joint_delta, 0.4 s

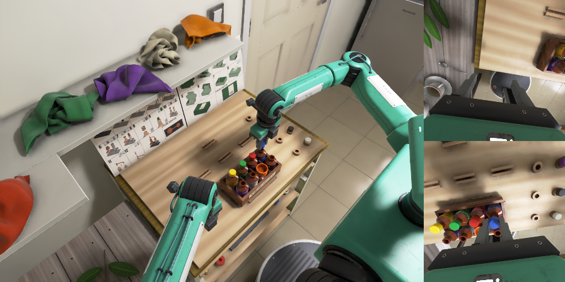R joints 94 30 -88 111 -86 93 -99, 506 -73 147, 0 0 -100, 1 -100 0, 23. L joints 133 68 -124 133 106 -85 60, 407 305 183, 0 0 -100, 1 -100 0, 80. Torso joints 553. Base. Camera 163 466 953, 47 -40 -79, -68 -74 -3

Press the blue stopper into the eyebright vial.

R491502495505486491502489 B500500500
